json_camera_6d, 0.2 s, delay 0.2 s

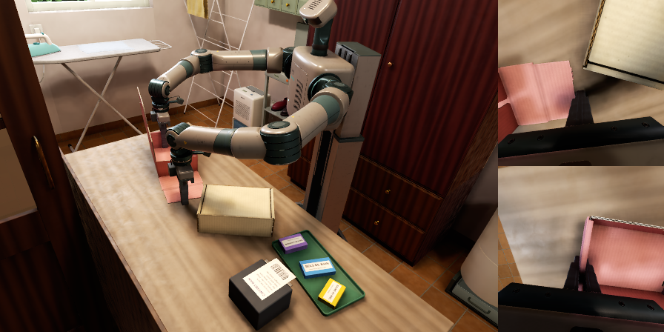R -378 -97 1470, -6 83 55, 36 53 -76, 9. L -227 123 1160, -6 83 55, 37 53 -76, 0. Base. Camera 767, 6 -83 -55
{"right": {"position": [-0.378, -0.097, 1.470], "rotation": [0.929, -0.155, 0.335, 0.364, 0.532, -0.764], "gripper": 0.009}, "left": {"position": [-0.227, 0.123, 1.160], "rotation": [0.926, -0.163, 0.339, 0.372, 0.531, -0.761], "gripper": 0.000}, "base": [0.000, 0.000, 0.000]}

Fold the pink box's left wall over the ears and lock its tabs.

{"right": {"position": [-0.378, -0.094, 1.472], "rotation": [0.930, -0.158, 0.332, 0.364, 0.531, -0.765], "gripper": 0.005}, "left": {"position": [-0.232, 0.112, 1.165], "rotation": [0.927, -0.164, 0.337, 0.363, 0.620, -0.695], "gripper": 0.000}, "base": [0.000, 0.000, 0.000]}
